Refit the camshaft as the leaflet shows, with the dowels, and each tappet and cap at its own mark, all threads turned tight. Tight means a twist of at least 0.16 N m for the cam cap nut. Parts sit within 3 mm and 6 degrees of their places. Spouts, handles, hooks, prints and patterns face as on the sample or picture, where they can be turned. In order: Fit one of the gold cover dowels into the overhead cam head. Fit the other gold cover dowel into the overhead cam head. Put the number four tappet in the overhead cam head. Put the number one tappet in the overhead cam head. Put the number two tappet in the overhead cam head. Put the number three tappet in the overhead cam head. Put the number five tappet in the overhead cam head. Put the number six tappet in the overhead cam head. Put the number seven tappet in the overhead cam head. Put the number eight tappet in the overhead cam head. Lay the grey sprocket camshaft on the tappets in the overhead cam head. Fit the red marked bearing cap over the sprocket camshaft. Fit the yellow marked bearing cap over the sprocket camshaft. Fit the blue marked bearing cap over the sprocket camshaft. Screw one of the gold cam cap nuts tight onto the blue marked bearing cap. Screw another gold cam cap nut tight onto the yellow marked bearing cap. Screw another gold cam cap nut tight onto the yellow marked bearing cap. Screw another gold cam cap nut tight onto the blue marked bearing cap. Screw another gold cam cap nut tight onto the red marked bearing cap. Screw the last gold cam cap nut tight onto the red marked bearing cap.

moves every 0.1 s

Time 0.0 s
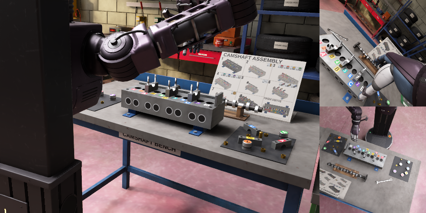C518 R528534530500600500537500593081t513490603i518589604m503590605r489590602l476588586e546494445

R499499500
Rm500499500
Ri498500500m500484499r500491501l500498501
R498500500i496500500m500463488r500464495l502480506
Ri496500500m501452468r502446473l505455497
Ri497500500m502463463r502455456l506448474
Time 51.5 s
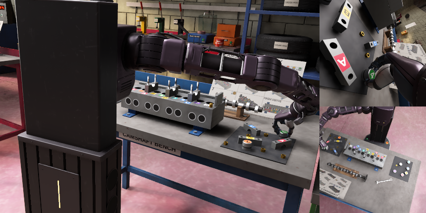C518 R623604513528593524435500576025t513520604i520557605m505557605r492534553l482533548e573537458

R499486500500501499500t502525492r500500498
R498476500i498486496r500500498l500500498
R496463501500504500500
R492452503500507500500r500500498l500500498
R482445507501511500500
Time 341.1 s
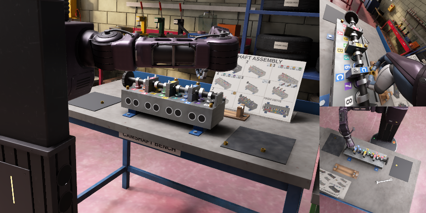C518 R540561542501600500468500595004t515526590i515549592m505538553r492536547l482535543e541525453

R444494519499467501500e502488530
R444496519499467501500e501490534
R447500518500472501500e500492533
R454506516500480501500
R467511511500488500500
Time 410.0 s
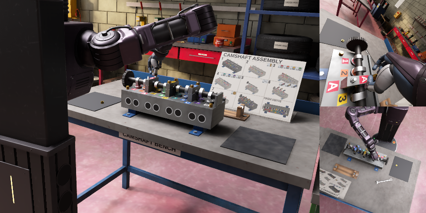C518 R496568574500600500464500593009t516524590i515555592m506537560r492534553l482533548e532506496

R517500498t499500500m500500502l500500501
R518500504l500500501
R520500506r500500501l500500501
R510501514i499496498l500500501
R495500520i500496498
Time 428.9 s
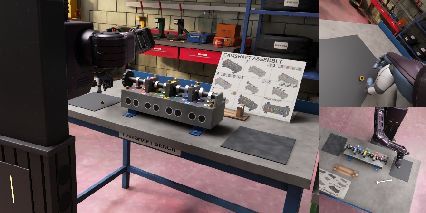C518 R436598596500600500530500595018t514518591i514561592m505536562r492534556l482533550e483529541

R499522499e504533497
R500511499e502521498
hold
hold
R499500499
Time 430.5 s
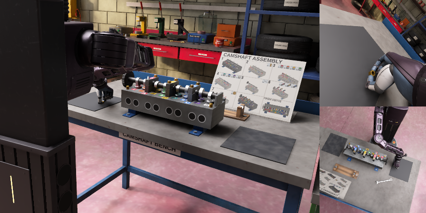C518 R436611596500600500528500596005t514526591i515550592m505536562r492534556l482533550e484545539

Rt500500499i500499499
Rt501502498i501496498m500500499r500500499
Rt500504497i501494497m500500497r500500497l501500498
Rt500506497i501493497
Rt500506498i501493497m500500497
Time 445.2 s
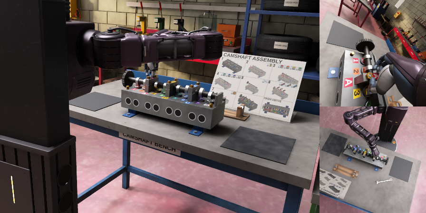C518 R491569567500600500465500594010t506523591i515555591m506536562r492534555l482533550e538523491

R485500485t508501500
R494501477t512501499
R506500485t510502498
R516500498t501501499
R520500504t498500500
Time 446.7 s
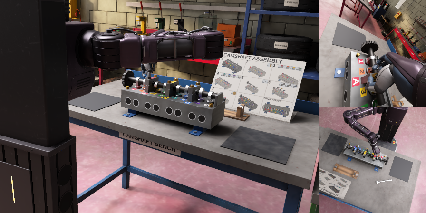C518 R488570563500600500464500593011t514523591i515555592m506536562r492534555l482533550e538523488

R514500497t503501499
R519501504t499500500
R520501505t497500500
R511501513
R497500520i500496499
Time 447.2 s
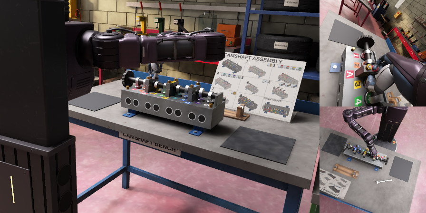C518 R495570565500600500464500593010t515524590i515556592m506536562r492534555l482533550e539524485

R485499515t499500500i500499499
R482499502
R482499493
R482500491t504501500e499497502
R488500490t508501500e500496498
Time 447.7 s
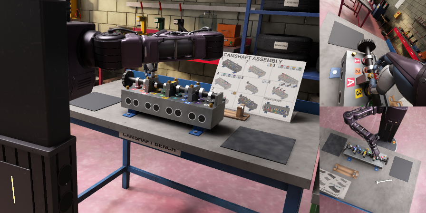C518 R489570565500600500464500593011t509522591i515555591m506536562r492534555l482533550e538523490

R497500490t510502499
R506500496t506502499
R509500500t501500500
R506500502t498500500
hold
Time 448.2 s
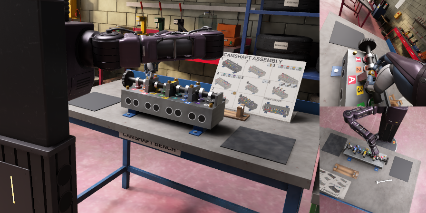C518 R491570564500600500464500593009t516524590i515555591m506536562r492534555l482533550e538523488

hold
hold
R499500499500510500500
R499500499500518500500
R498499499500516500500
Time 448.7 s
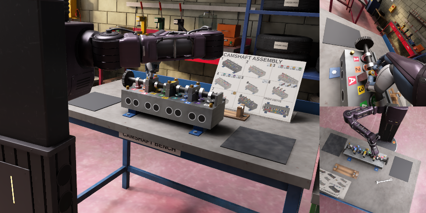C518 R491570564500600500478500598009t515524590i515555591m506536562r492534555l482533550e538523488

R498499500
hold
hold
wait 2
Rt500505500i500496500
hold
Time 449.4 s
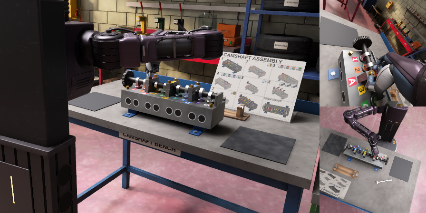C518 R491570564500600500482500598007t514526590i515553591m506536562r492534555l482533550e538523489

Ri500496500
Rt500498500i501496500
Ri500500501
Rt501510494i502490494m500500499r500500499l500500499
Rt503522486i504480485m500500497r500500497l500500498
Rt504528480i506475478
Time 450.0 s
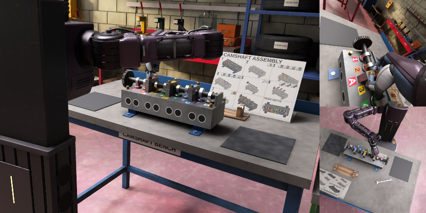C518 R491570564500600500481500598003t514527590i516550591m506537560r492534554l482533549e538523489

R499499500500501500500i506476479m500500497l501500498
R499499500500507500500t505529479i506474478m500500497r500500498l501500498
R499500500500514500500t505528478i506474477r500500498
R499500500500521500500m500500497r500500498l500500498
R499500500500526500500r500500498l500500498
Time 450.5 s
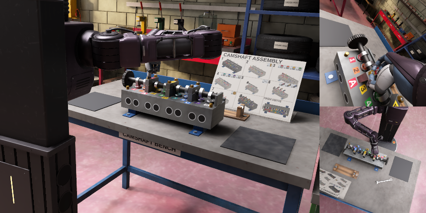C518 R491570564500600500503500600002t514529590i516551592m506537556r492534551l482533546e538523491

R499500500500529500500e493493516
R499500500500530500500m500500498r500500498l500500498e491484518
R499500500500530500500e488480521
R499500500500529500500e485475522
R499501500499529500500m500501498r500501499l500501499e480466523
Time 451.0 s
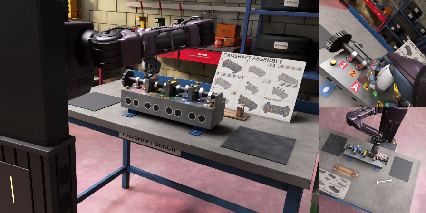C518 R491570564499600501550500586002t513529590i516551592m506537554r492534549l482533544e533515500

R499501500499530500500e474458524
R499501500499530499500e469457524
R499500500500530499500e468461522
R500500499500530500500r500501499l500501500e467467520
R500500499500530500500e467473518
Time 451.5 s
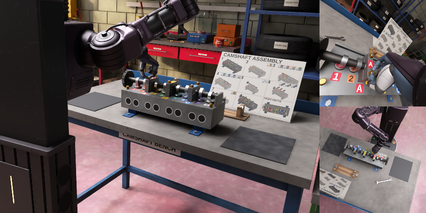C518 R491570564500600500586500551003t513529590i516551592m506538552r492535548l482534543e518496511

R500500499500530500500e467478518
R499500499500529500500e468482516
R499500499500529500500e468484515
R499500499499530500500e467486514
R499500499499530500500e468488513
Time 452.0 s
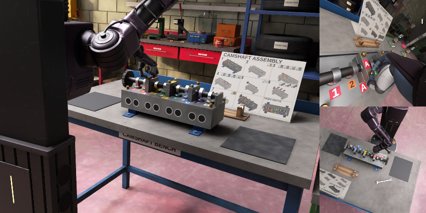C518 R491570564500600500600500502003t513529590i516551592m506538552r492535547l482535543e502487519

R499500499500529500500e471492511
R499500499501529500500
R499500499500530500500e483502510
R499500499500529500500e481501510
R499500498500527500500e480499508
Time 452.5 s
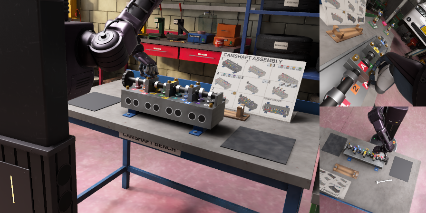C518 R491570564500600500591500457002t513529590i516551592m506538552r492535547l482535543e491486525

R499500498501518500500
Rt508527477r499501500
hold
hold
R499499499500500500500
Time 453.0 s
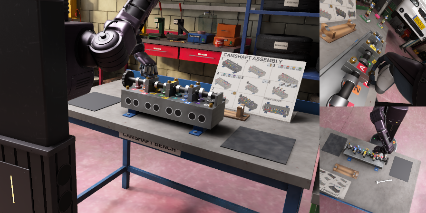C518 R491570564500600501582500443002t513529590i516551592m506538552r491536547l482535543e488486526

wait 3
Rt505519488i503481488
Rt501504498i500496498
Rt500498500i500502500
Rt500496500i500504500
Rt500493500i499506500m500500502r500499501l500500501
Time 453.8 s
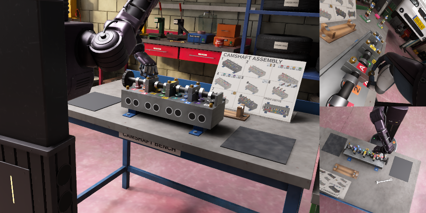C518 R491570564500600500582500443007t513526591i516553592m506538552r491536547l482535543e488486526

Rt501494500i499505500m500499505r500500503l500499503
Rt501498500i499502500m500498506r500498505
Rm500499506r500499503l501498504
R499499499500498500500t501502500i500499500m500500505r501498503l500500503
R499499499500495500500t501501500r501499503l500500501
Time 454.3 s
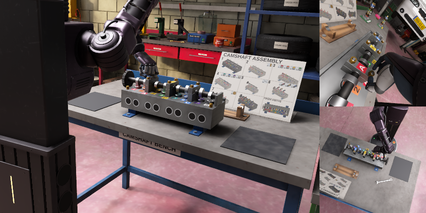C518 R491570563500600501583500445010t514523591i515556592m506536561r492534552l482533548e488486526

R499498499499486500500l500500501
R500498499499470500500m500500501r500500503l501499502
R500499499500456500500
R500499499500449500500e523490481
R499499500500449500500e536499479
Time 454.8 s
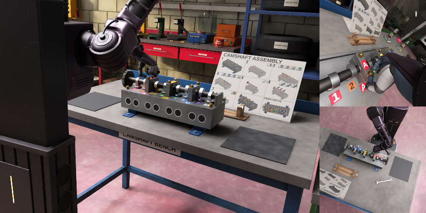C518 R491569563500600499600500503010t514524591i515555592m506536562r492534556l482533550e492481520

R500499501500449500500
R500500501500449500500e545508474
R499500500501449500500e555520470
R498500500501449501500e564536466
R499500501501448501500e563547461
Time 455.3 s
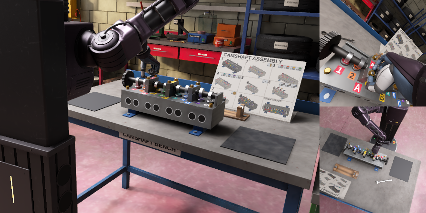C518 R491569564500600499561501579010t514524591i515555592m506536562r492534556l482533550e517489507

R501499501500449500500e552546460
R500500501500449500500e540542462
R499500501501450500500
R499501501501451500500
R499500501501454500500
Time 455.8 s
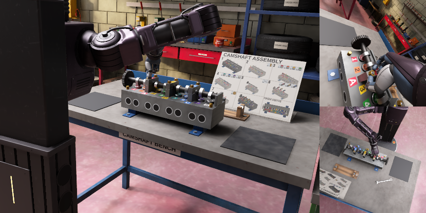C518 R491570564500600500480500598010t514524591i515555592m506536562r492534556l482533550e534505491

R499500501500464500500e506511493
R499501501500475500500
R499501500500487500500
R499500500
hold
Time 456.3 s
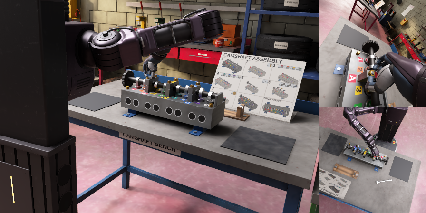C518 R491570564500600500452500588010t514524591i515555592m506536562r492534556l482533550e536509489

hold
R499500499500516500500e502505498
R499500499500533500500e503512500
R499499500501534500500
R499499501501520500500
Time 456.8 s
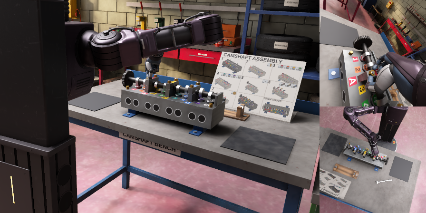C518 R491570564500600500485500599010t514524591i515555592m506536562r492534556l482533550e536512489

R499499501
hold
hold
Rt500504500i500495500
hold
Rt500504500i500495500
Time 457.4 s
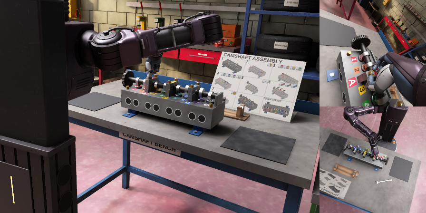C518 R491570564500600500487500599006t514526591i515552592m506536562r492534556l482533550e536512490

Rt500498500i501495500
Ri500498500
Rt501510494i502489493m500500499r500500498l500500499
Rt503522487i505480484m500500497l500500498
Rt505529479i507475476r500500497
R499499499500503500500i507475477m500500497l501500498
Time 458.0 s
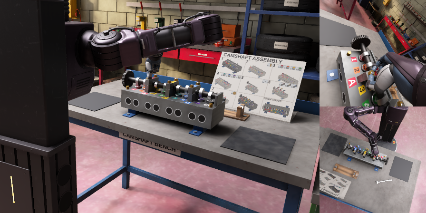C518 R491570564500600500487500599003t515527590i515549592m506536560r492534554l482533548e536512490

R499499499500510500500t504529479i507474476m500500497r500500498l501501498
R499500499500518500500t505528478i507473475r500500498
R499500499500524500500m500500497r500500498l500500498
R499500499500528500500r500500498l500500498
R499500499500530500500
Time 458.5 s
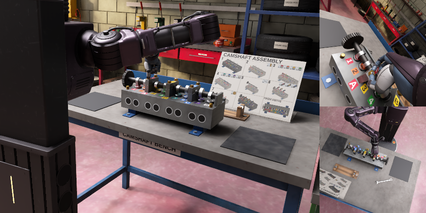C518 R491570564500600500518500598002t512528590i516550592m506536556r492533551l483533546e534511494

R499500499500530500500m500500498r500500498l500500498e487489521
R499500499500530500500e482480523
R499500499499530500500e479475523
R500500499499530500500i507472474m500501499r499501499l500501499e476474523
R500500499500526500500e477477520
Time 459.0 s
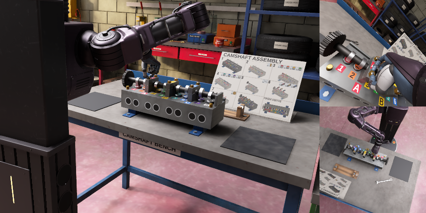C518 R491570564500600500559500581002t510529590i516550592m506536554r492533549l482533544e526502505

R500500499500491500500e508507492
R500500499
Rt511527477r500501499l500501499
hold
hold
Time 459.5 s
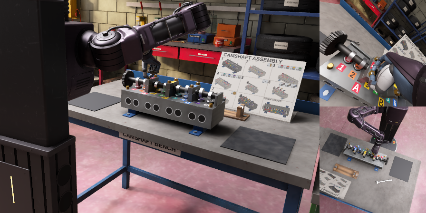C518 R491570564500600500556500583002t511529590i516551592m506537553r491535548l482535543e528504503

R500500499500507500500e496495504
R500500499500513500500e489488509
R500500499500517500500e484483512
R500500498500517500500e483483512
R501500498500512500500
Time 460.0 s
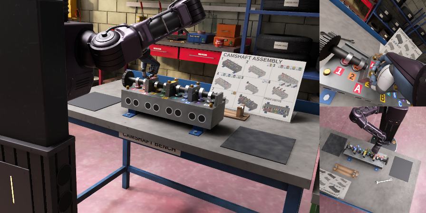C518 R491570564500600500568500573002t510529590i516551592m506537553r492535547l482535542e523499507

hold
hold
R500499499500500500500
Rt512527476r500501499
hold
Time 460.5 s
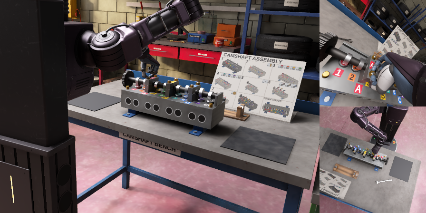C518 R491570564500600500573500569002t509529591i516551592m506537553r492535547l482535542e521498508

hold
R499499499500500500500
hold
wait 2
R499499499500500500500t513528475
hold
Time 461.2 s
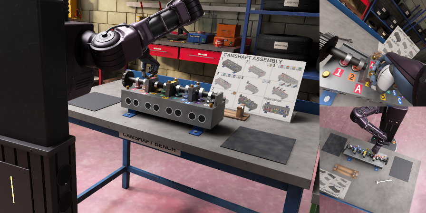C518 R491570564500600500572500569002t509529591i516551592m506537553r492536547l482535542e522498508

hold
hold
hold
R500500499500503500500t509518488i503481488
R501500498500504500500t501502499i500498499e495494502
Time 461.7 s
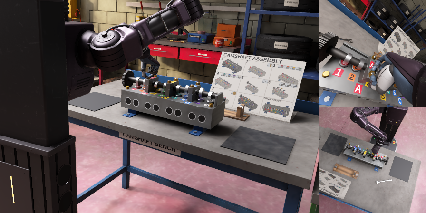C518 R491570564500600501573500569003t509529591i516550592m506537553r492536547l482535542e522498508

Rt500498500i500502500e493491502
Rt500496500i500505500
Rt500493500i499507500m500500502r500500501l500500501e494492501
R499499500t503494500i499506499m500500505r500499503l500498504
R498497500t504498500i499501499m500499506r500498506l500499503
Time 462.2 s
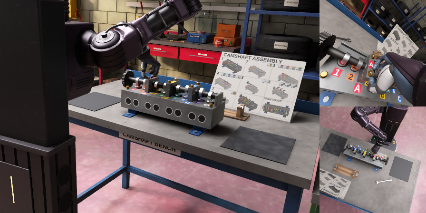C518 R491570564500600500574500567013t511522590i515557592m506537556r492535549l482534544e519494508

R498495500500499499500m500499506r500500504l501498505
R498491500500492499500m500500504r500500502
R499487500500484500500t501501500m500500503r500500502l500500503e507494484
R501487504500477500500l500500501
R503490508500474500500l500500502e518508479
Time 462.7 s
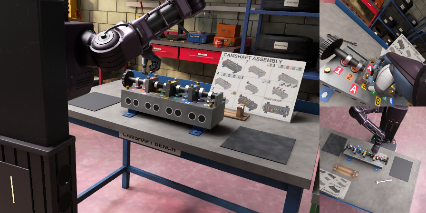C518 R491566564500600500560500580010t514523591i515556591m506536562r492534553l482533548e522492503

R505494511500470500500r500500502e523519479
R506497511500468500500e523523480
R506499511500466500500
R505500511500466500500r500499501e515519486
R505500512500465500500e512519490
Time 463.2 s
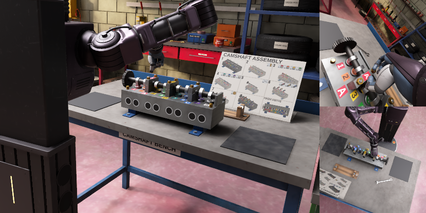C518 R494564570500600500510501599010t514524591i515556591m506536562r492534555l482533550e531501494

R505501512500465500500
R506501512501466500500
R505503511501466500500
R504506510501466500500
R503508508501466499500
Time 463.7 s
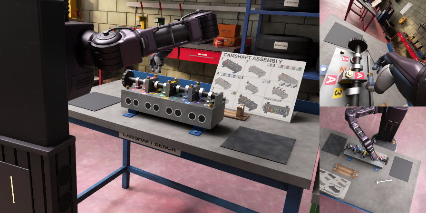C518 R498566576499600500449500586010t514524591i515556591m506536562r492533555l482533550e534510495

R502510505501470499500
R500512502500476500500
R499508500500485500500
hold
hold
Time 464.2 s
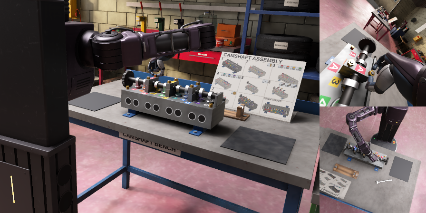C518 R498570577500600500427500568010t514524591i515556591m506536562r492533555l482533550e533518499

hold
R499500500
Rt500505500i500495500
hold
Ri500495500
Rt500497500i500495500
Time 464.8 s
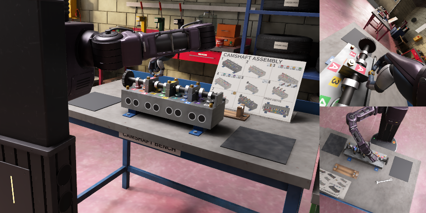C518 R499570577500600500427500568004t514527591i515552592m506536562r492533555l482533550e533518499

Rt500498500i500499500
Rt501510494i502489493m500500499r500501499l500500499
Rt503523486i505480484m500500497r500500497l500500498
Rt505528479i507476478l501500498
R499499499500504500500m500500497l501500498
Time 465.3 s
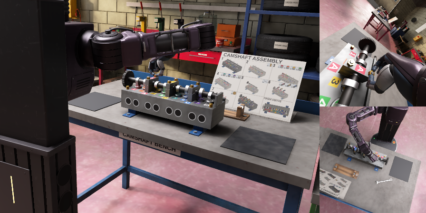C518 R499570577500600500427500568003t514527590i515550591m506536560r492534553l482533548e533518499

R499499499500510500500t505529478i507474477m500500497r500500498l501501498
R499499499500518500500r500500498e501487493
R499500499500524499500m500500497r500500498l500500498
R499500500500524500500r500500498l500500498
R500500500500518500500
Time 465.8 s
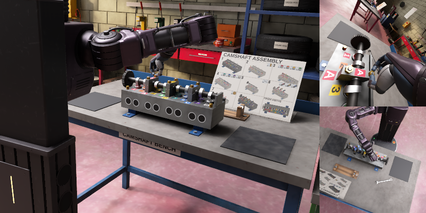C518 R498570577500600500450500586002t511529591i516550592m506536556r492533551l482533546e533512497

R500500500500513500500i507473476m500500498r500500498l500500498
R499500500500499500500
hold
Rt510527476i507473475m500501499r500501499l500501499
hold
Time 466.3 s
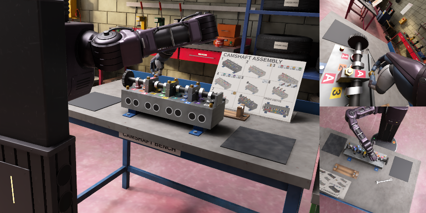C518 R498570577500600500453500588002t511529591i515550592m506537553r492534548l482534543e533512496

hold
R500500500500506500500
R500500500500513500500r499501499l500501499
R500500500500517500500
R501500500500517500500
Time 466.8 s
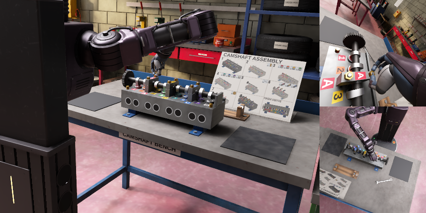C518 R498570577500600500468500595002t509529591i516551592m506537553r491535547l482535543e533509496

R501500500500511500500
hold
R501500501500502500500
hold
hold
Rt513527475r500501500
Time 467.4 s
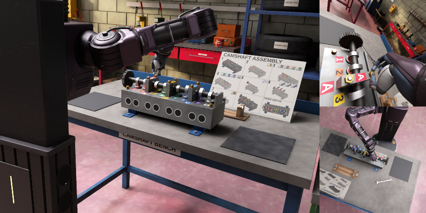C518 R498569577500600500474500597002t508529591i516551592m506537553r491535547l482535542e533508496

R499500500500500500500
hold
hold
hold
R499500500500500500500
hold
